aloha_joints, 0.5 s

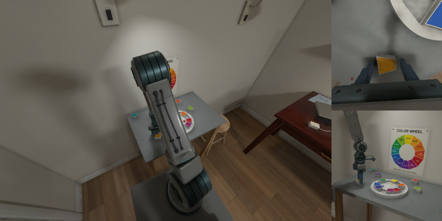R joints -9 35 -13 131 27 16 8, 433 -16 27, 0 0 -100, -58 -81 0, 60. Torso joints 537. Base. Camera -3 118 749, 63 -28 -72, -40 -92 0
[-0.151, 0.614, -0.221, 2.282, 0.475, 0.284, 0.132, 0.54, 0.537, 0.000, 0.000, 0.000]

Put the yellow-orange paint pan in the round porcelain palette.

[-0.148, 0.615, -0.217, 2.284, 0.478, 0.278, 0.130, 0.30, 0.537, 0.000, 0.000, 0.000]
